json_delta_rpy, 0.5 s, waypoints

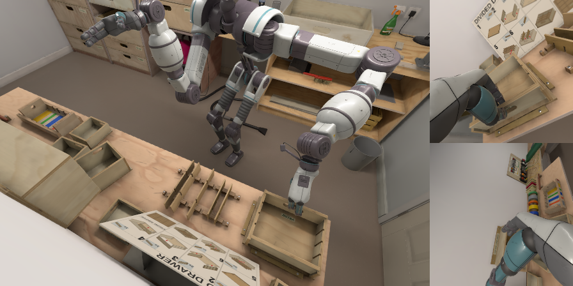R 730 -40 538, 72 69 8, 67 -67 -32, 119, tips 21 -14 152, 30 130 154, 6 130 155. L 525 759 94, -5 17 -98, -91 -41 -2, 6, tips 20 -42 153, 27 -67 154, 5 -70 155. Base. Camera 982 757 849, -46 -44 -77, -71 70 3

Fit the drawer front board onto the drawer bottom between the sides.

{"right": {"position": {"x": 1.0, "y": 2.9, "z": -0.2}, "rotation": {"roll": -0.1, "pitch": 0.0, "yaw": 0.0}, "thumb": {"thumb_x": -0.1, "thumb_y": 0.0, "thumb_z": 0.0}}, "left": {"position": {"x": -2.6, "y": 2.7, "z": -16.4}, "rotation": {"roll": -0.2, "pitch": 0.2, "yaw": 0.1}, "grip": 0.00, "thumb": {"thumb_x": 5.0, "thumb_y": -30.8, "thumb_z": -13.0}, "index": {"index_x": 2.0, "index_y": 20.2, "index_z": -9.1}, "middle": {"middle_x": 1.0, "middle_y": 9.2, "middle_z": -4.3}}, "base": {"forward": 0.0, "left": 0.2, "turn_left": 0.0}}
